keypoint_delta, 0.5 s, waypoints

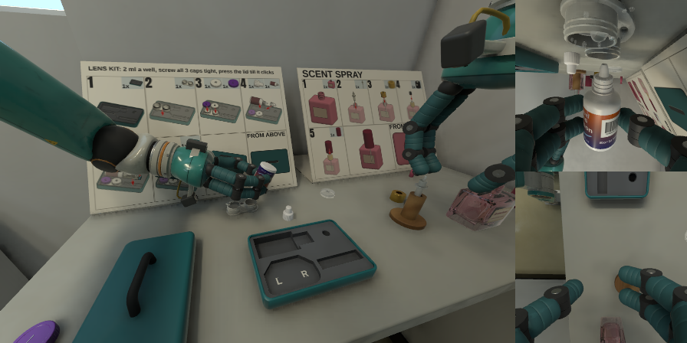R 228 86 181, 0 100 -1, -30 1 95, 32, tips 0 -25 145, 12 24 147, -12 24 147. L 3 150 283, 96 27 11, -11 0 99, 26, tips 0 22 145, 12 -21 146, -12 -21 146. Base. Head -14 26. Camera 216, 0 44 90, 100 0 0

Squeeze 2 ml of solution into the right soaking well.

R500500500501500496499500504t500499500i500500500m500500500 L500500500502500486498500514t500487496i500509497m500511496 E500499
